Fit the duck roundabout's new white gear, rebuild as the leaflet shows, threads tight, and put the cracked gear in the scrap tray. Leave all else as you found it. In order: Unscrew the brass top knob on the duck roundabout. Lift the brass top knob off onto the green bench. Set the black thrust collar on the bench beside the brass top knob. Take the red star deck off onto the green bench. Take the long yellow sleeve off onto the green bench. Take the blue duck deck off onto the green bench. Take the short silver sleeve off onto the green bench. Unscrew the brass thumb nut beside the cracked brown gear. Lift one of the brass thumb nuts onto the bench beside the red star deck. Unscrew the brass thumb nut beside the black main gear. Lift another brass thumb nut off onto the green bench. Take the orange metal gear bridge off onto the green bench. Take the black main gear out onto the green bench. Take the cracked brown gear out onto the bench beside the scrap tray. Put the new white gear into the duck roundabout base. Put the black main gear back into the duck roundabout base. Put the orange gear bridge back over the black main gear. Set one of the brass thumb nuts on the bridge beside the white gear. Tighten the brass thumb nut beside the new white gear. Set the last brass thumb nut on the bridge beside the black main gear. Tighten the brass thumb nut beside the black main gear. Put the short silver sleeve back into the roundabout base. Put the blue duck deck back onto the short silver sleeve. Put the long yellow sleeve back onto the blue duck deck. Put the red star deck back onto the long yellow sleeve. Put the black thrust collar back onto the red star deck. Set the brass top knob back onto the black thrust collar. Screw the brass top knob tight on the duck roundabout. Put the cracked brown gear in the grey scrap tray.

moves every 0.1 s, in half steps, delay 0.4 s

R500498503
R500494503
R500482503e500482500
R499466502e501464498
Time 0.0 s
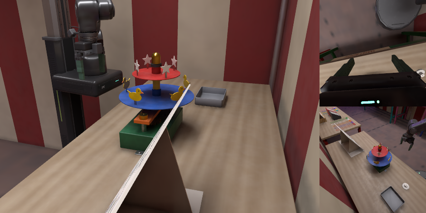C521 R437566500500600500544500590110e427447570

R499452502e500454500
R500444503e498454506
R500446503e498456506
R500456503e500458500
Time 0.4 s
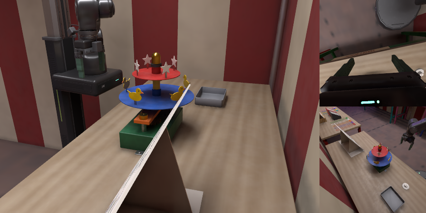C521 R437562500500600500544500590110e427444570

R500460500e501458498
R500458500e501458498
R500460503e501458498
R500472503e503464492
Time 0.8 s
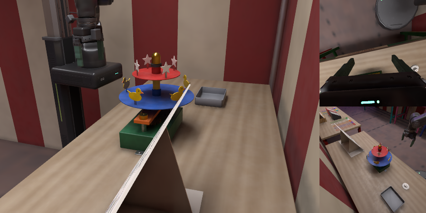C521 R437551500500600500544500590110e426434571

hold
hold
hold
hold
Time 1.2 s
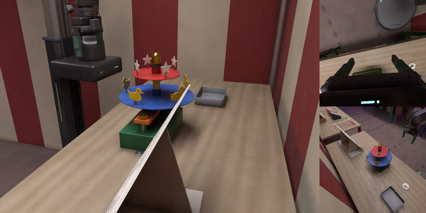C521 R437544500500600500544500590110e427426570

hold
B500498500
B502491500
B505479500
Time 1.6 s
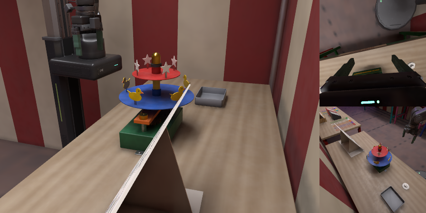C521 R437544500500600500544500590110e427425570

B508465500
R498502496 B511453500
B513445500
B514440501
B514439501
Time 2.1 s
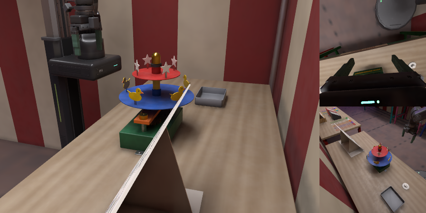C521 R436543495500600500544500590110e425425562

B514441500
B512446500
B510454500
B508465500
